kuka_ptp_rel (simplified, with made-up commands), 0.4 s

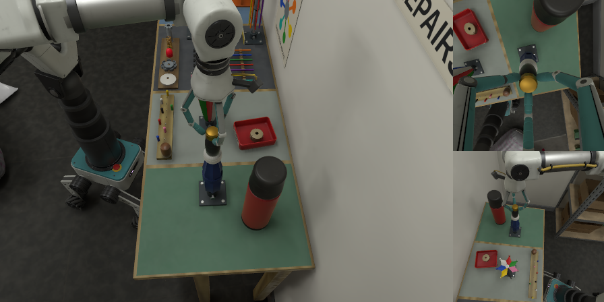R joints 137 27 -127 77 130 -88 148, 649 -222 332, 0 0 -100, -37 -93 0, 32, tips 0 -23 199, 19 11 199, -19 11 199. Torso joints 324. Base. Camera 788 -625 911, -13 53 -84, 95 30 4

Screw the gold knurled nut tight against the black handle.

PTP_REL {A1 -4.59, A2 2.94, A3 8.64, A4 0.94, A5 -6.22, A6 -4.03, A7 -44.68}
GRIP(44.2)
SET_thumb({thumb_x 0.0, thumb_y -6.5, thumb_z 0.4})
SET_index({index_x 4.6, index_y 2.2, index_z 0.1})
SET_middle({middle_x -4.9, middle_y 2.4, middle_z 0.1})
SET_torso({t1 1.0})
